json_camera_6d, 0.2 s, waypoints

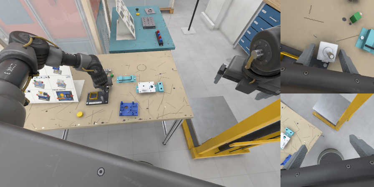R 307 -19 397, 31 29 91, 80 45 -41, 110. L -242 -51 871, -11 19 98, 96 -22 16, 62. Base. Head 14 55. Camera 1575, 0 -57 -82
{"right": {"position": [0.307, -0.019, 0.397], "rotation": [0.523, -0.847, 0.095, 0.795, 0.445, -0.411], "gripper": 0.110}, "left": {"position": [-0.242, -0.051, 0.871], "rotation": [-0.244, -0.957, 0.158, 0.963, -0.220, 0.155], "gripper": 0.062}, "base": [0.000, 0.000, 0.000], "head": [0.251, 0.961]}

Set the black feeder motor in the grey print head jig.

{"right": {"position": [0.307, -0.019, 0.397], "rotation": [0.524, -0.847, 0.095, 0.795, 0.446, -0.411], "gripper": 0.110}, "left": {"position": [-0.242, -0.051, 0.871], "rotation": [-0.244, -0.958, 0.150, 0.963, -0.221, 0.153], "gripper": 0.022}, "base": [0.000, 0.000, 0.001], "head": [0.252, 0.961]}
